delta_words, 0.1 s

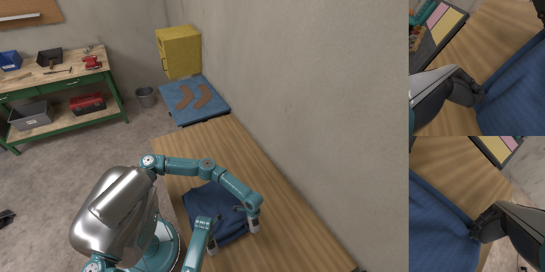R 9 1062 229, -14 94 32, 37 35 -86, 0, tips 15 37 125, 21 50 125, 4 48 126. L 206 1062 319, -14 94 31, -38 -34 86, 0, tips 15 -36 125, 21 -48 125, 4 -48 124. Base. Camera 1924, -1 75 67, 100 2 0

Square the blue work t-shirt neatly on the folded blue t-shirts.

R right 4 near 7t505540478i497474486m502487492 L right 3 near 6 tipaway 0t506459477i495526485m501510494 B500500500
